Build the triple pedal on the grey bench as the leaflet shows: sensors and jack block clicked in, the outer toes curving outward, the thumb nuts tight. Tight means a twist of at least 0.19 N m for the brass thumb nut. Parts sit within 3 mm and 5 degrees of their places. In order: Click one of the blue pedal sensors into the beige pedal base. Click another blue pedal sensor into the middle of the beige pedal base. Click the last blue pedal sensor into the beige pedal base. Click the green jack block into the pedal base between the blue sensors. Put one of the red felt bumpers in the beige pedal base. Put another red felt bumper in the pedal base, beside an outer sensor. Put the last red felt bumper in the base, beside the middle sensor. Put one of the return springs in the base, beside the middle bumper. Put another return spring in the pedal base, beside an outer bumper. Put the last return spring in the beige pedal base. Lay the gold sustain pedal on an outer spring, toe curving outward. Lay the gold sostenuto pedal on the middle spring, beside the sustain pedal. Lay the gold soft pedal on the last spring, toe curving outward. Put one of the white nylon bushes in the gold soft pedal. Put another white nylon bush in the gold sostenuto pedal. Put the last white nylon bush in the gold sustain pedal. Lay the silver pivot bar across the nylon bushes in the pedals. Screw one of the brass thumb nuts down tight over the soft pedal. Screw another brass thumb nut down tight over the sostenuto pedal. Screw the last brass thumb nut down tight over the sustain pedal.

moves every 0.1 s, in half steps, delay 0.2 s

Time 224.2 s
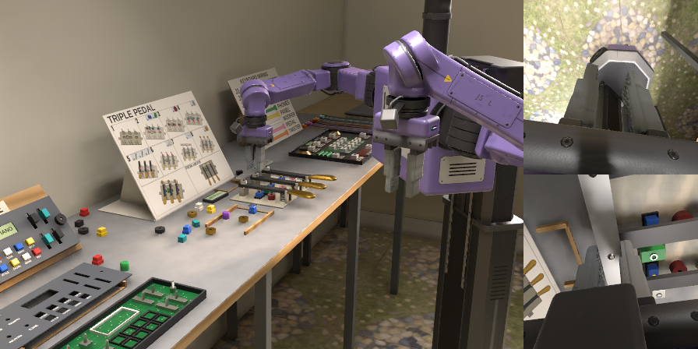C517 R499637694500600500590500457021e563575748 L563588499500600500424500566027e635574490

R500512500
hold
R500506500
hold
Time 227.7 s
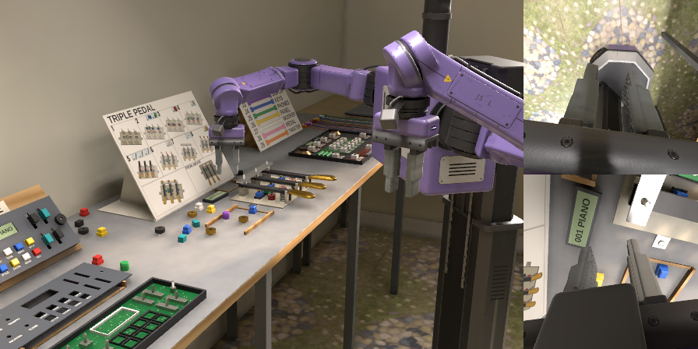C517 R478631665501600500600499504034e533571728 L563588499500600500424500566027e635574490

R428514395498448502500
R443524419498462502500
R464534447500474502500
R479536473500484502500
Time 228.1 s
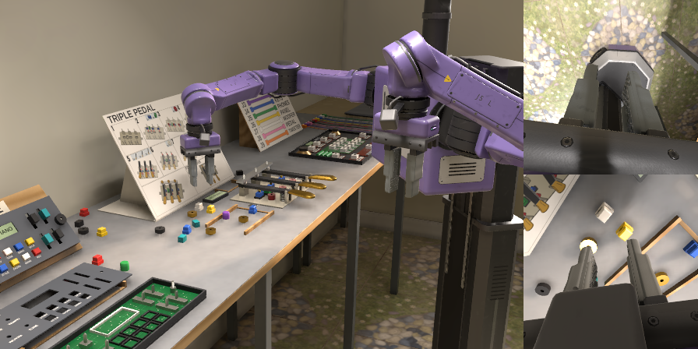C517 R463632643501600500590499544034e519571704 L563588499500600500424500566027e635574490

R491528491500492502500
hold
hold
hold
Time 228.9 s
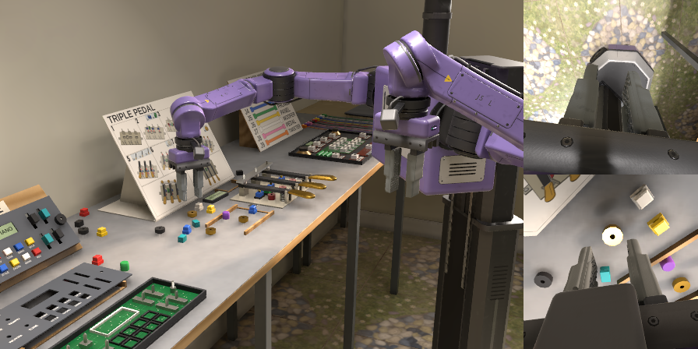C517 R458638636500600500583500555034e516574695 L563588499500600500424500566027e635574490

R500550502
R502534500
R502518500
hold
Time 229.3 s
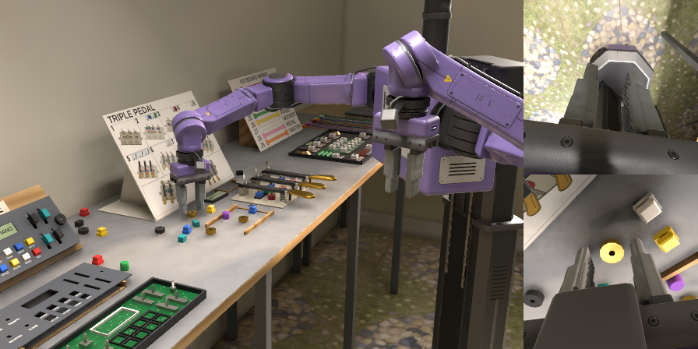C517 R458649636500600500583500555040e516579695 L563588499500600500424500566027e635574490

hold
hold
R500500500498500500460
hold
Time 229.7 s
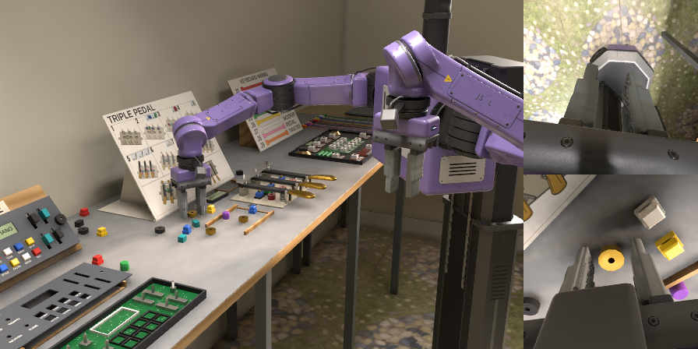C517 R458650636499600500583500555040e517579695 L563588499500600500424500566027e635574490

hold
hold
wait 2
R500478500
R502454502
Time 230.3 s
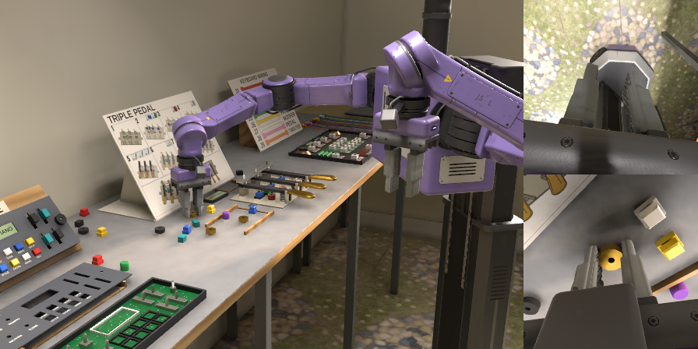C517 R458650636499600499583501555023e517579695 L563588499500600500424500566027e635574490

R503430506
R510422513502498500500
R517426522500494500500
R526438533500488500500
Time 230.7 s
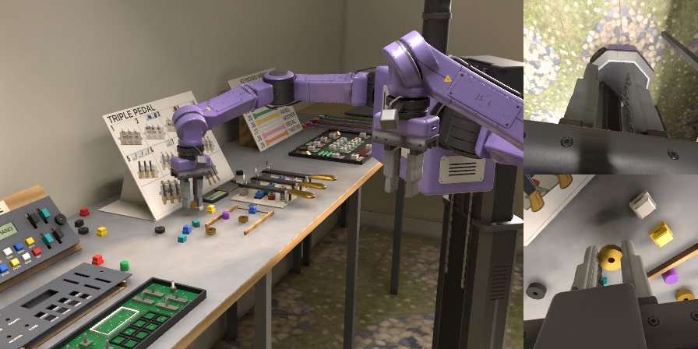C517 R458642637499600499583501555023e517576697 L563588499500600500424500566027e635574490

R535458544500480498500
R544474556500470498500e526490568
R559488576502452498500
R573496595502434498500
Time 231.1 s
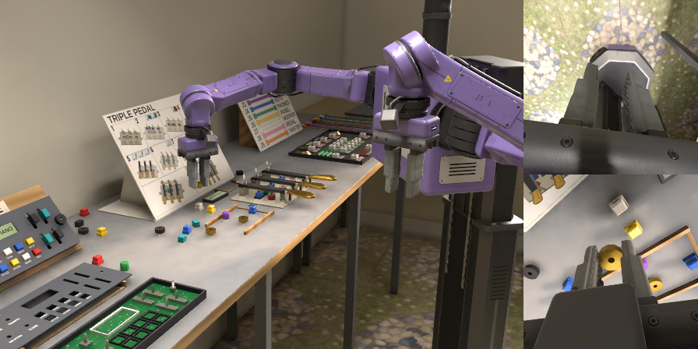C517 R463631643499600499578501563023e519569704 L563588499500600500424500566027e635574490

R587500613502418498500
R594502620500410498500
R589504613500418498500
R577506596500436498500
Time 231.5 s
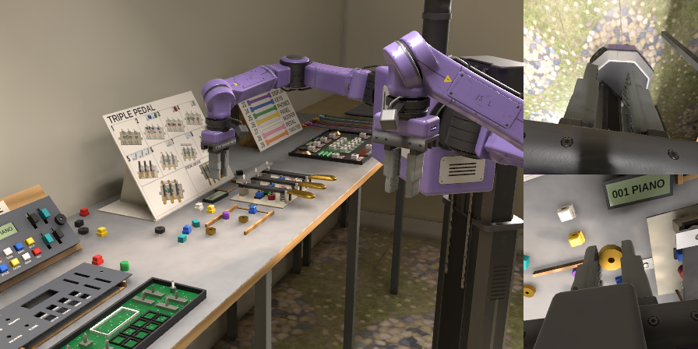C517 R477630660498600500546501589023e529568722 L563588499500600501424500566027e635574490

R554510567502458498500
R531514540502476498500
R514512518
R505506505500496498500
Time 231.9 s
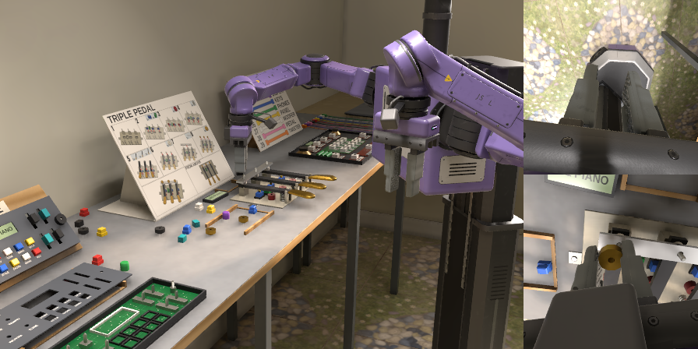C517 R490631676498600499510501600023e545569739 L563588500500600500424500566027e635574490

hold
hold
hold
R500500502
R498502502
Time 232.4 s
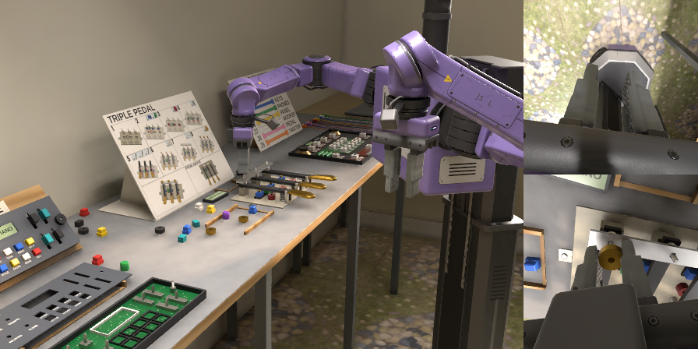C517 R491633678500600499507501600023e547570740 L563588499500600500424500566027e635574490

R498506502502500498500
R500510500
R500512500
R500514500
R500514500
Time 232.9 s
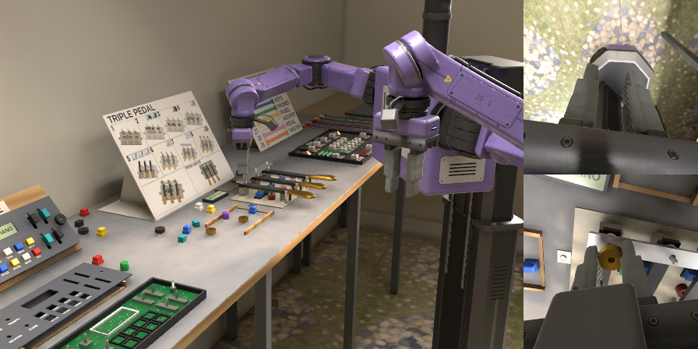C517 R491634678500600500507500600023e547570740 L563588499500600500424500566027e635574490

R500514500
R500510500
hold
hold
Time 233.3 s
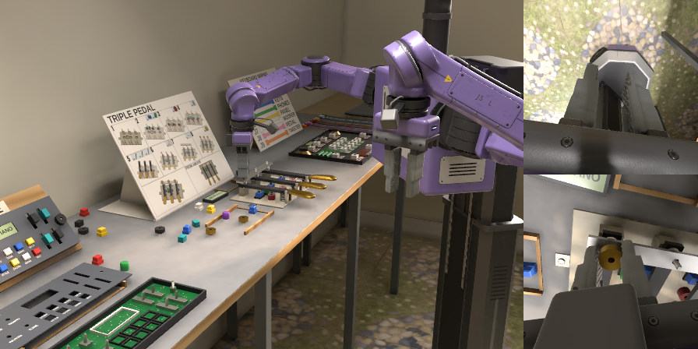C517 R491636678500600500507499600023e546570739 L563588499500600500424500566027e635574490

hold
R500504502500524502500
R500504502500550502500
R500504502500586500500
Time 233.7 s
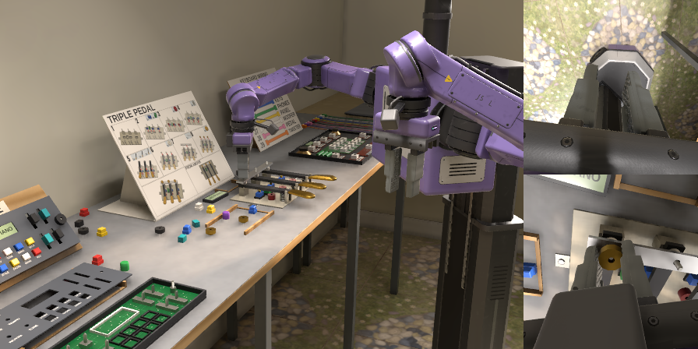C517 R491636678500600500507500600023e546570739 L563588499500600500424500566027e635574490

R500504502500610500500e498514500
R500504502500628500500
R500504502500632500500
R498504502500634500500
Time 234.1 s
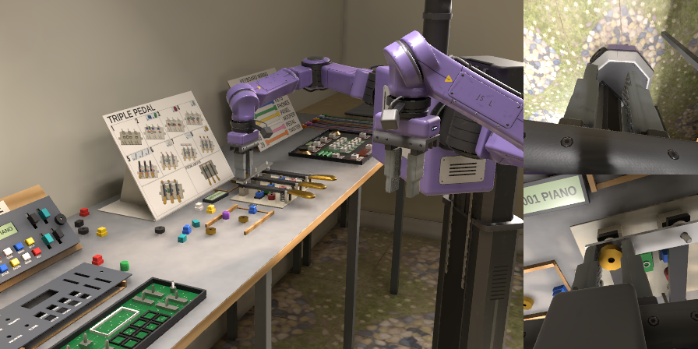C517 R491636678500600500558500581023e547571740 L563588499500600500424500566027e635574490

R498504502500632500500
R498504502500634500500
R498504502500634500500
R498504502500634500500
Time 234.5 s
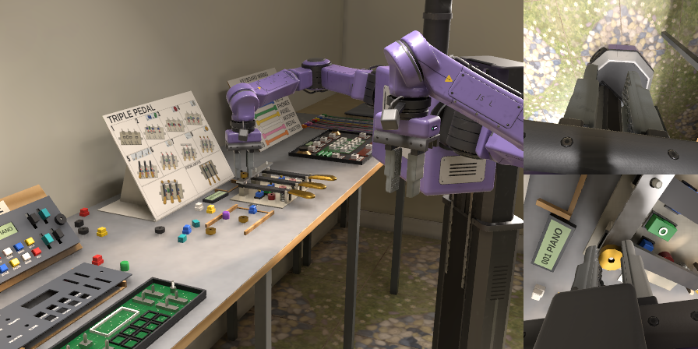C517 R491636678500600500599500512023e547573740 L563588499500600500424500566027e635574490

R498504502500632502500
R498504502500632500500
R498504502500632500500e498512502
R498504502500634500500
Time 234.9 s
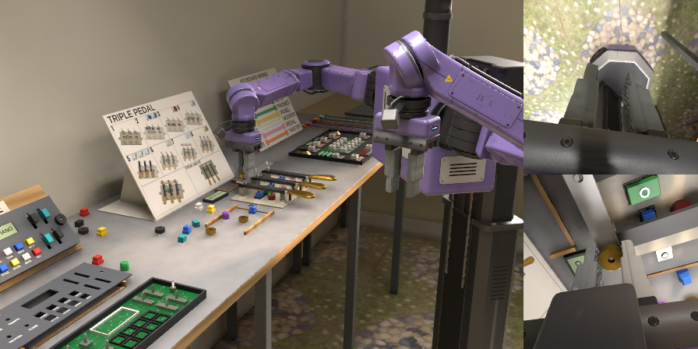C517 R491636678500600500568500427023e547573740 L563588499500600500424500566027e635574490

R498504502500634500500
R498504502502634500500
R498504502502632500500
R498504502500632500500
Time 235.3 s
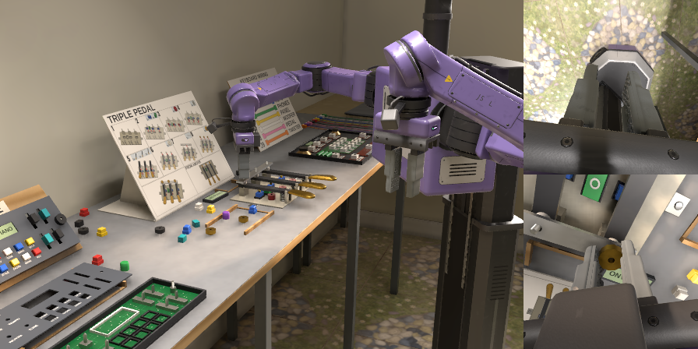C517 R491636678500600500502500400023e547575740 L563588499500600500424500566027e635574490

R498504502500634500500
R498504502500634500500e502512498
R498504502500634500500
R498502502500632500500
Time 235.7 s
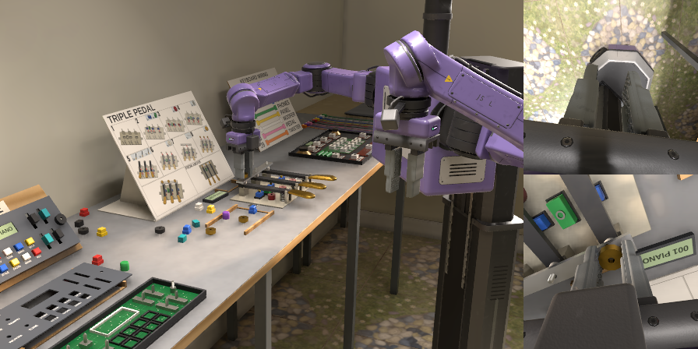C517 R491636678500600500427500431023e547575740 L563588499500600500424500566027e635574490

R498502502500632500500
R498502502500632500500
R498502502500628500500
R498502502500604500500
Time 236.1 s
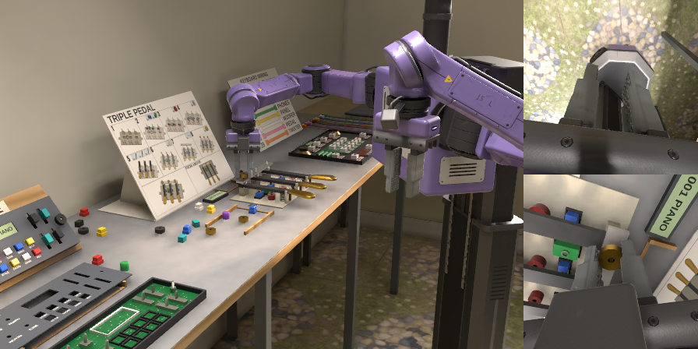C517 R491636678500600500402500518023e547577740 L563588499500600500424500566027e635574490

R498502502500572500500
R498502502500538500500
hold
hold
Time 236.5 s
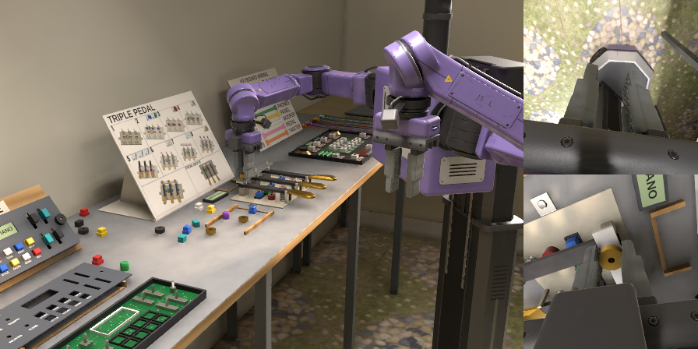C517 R491637678500600500422500562023e547577740 L563588499500600500424500566027e635574490

hold
R500502502500478500510
R500502502500450500500e500506498
R500502502500414500500
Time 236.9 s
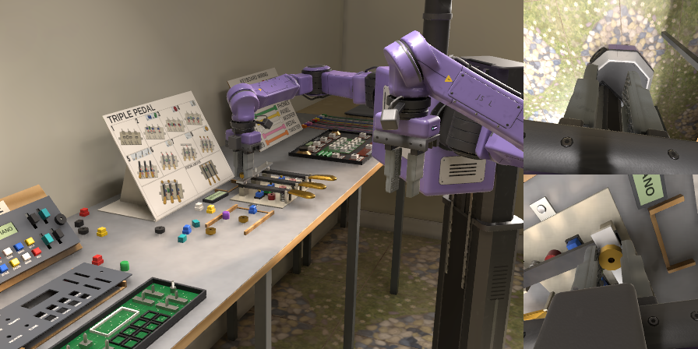C517 R491637678500600500422500562023e547577740 L563588499500600500424500566027e635574490

R500502500500390500500
R500500500500376500500
R500500500500370500500
R500500500500368500500
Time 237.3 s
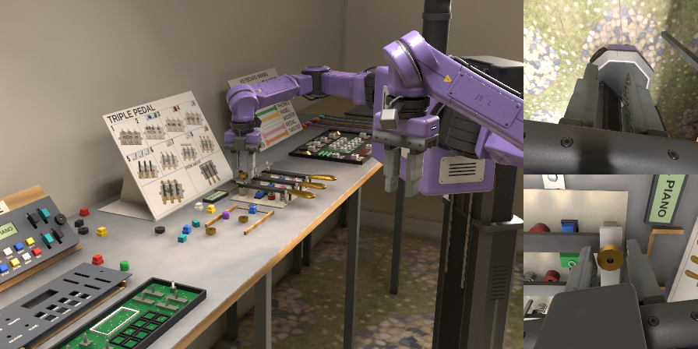C517 R491637678500600500401500515033e547578740 L563588500500600500425500566027e635574490

R500500500500368500500
R500500500500370500500
R500500500500370500500
R500498500500370500500
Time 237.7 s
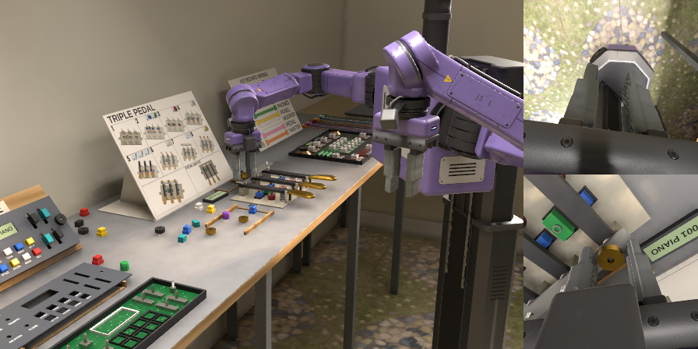C517 R491637678500600500423500437033e547576740 L563588499500600500424500566027e635574490

R500498500500370500500e502498502
R500500500500370500500
R500500500500370500500
R500500500500368500500
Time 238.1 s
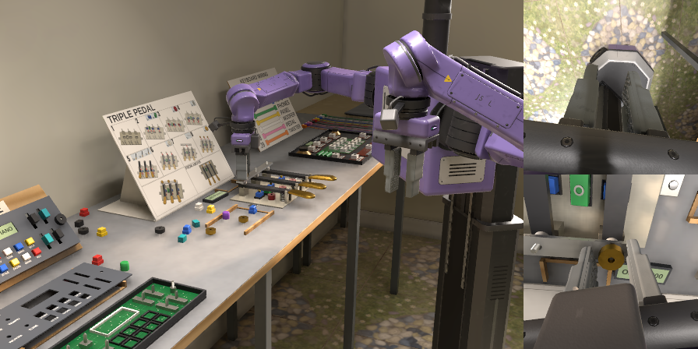C517 R491637678500600500504500400033e547575740 L563588499500600500424500566027e635574490

R500500500498368500500
R500500500498370500500
R500500502500370500500
R500500502500370500500e500500502
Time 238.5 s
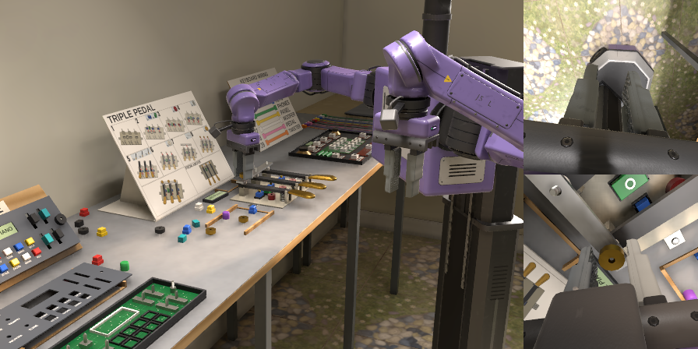C517 R491637678500600500570500428033e547574740 L563588499500600500424500566027e635574490

R500500500500370500500
R500500500500370500500
R500500500500368500500
R500500500500368500500
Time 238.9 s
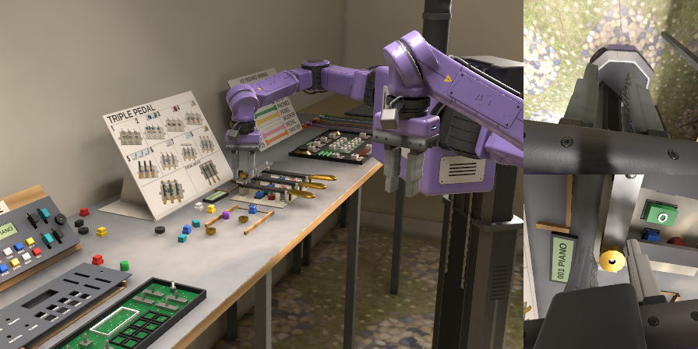C517 R491637678500600500600500502033e547573740 L563588499500600500425500566027e635574490

R500500500500370500500
R500500500500370500500
R500500500500374498500
R500500500500400500500e496502498
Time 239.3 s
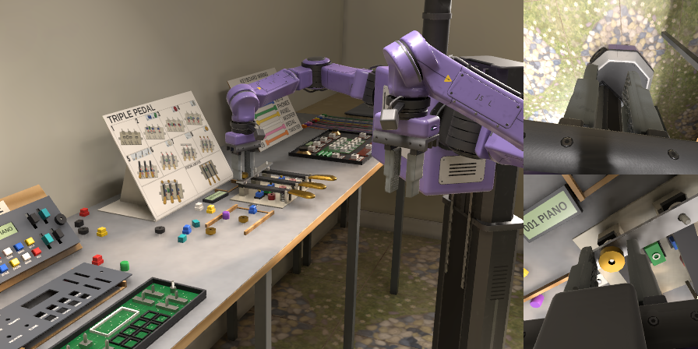C517 R491637678499600500566500575033e547572740 L563588499500600500424500566027e635574490

R500500500500436500481
R502502500500488500500
R502500500500534500500
R500500500500580500500
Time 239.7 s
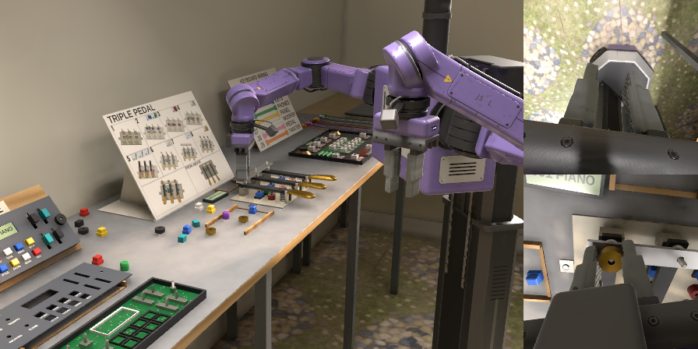C517 R491637678500600500514500599025e547571740 L563588499500600500424500566027e635574490

R500500500500610500500
R500500500500626500500
R500500500500630500500
R500500500500630500500
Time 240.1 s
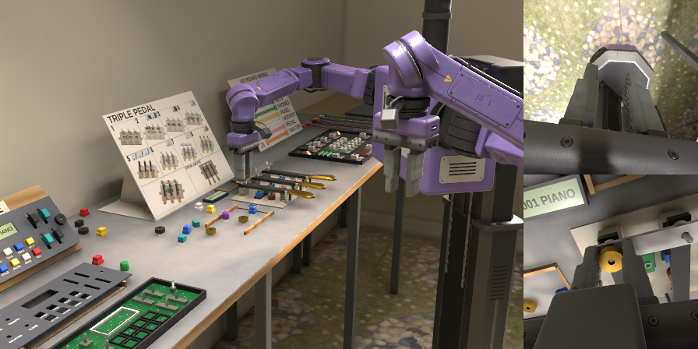C517 R491637678500600500569500573024e547572740 L563588500500600500424500566027e635574490

R500500500500630500500
R500500500500632500500e498512500
R500500500500632500500
R498500500500632500500
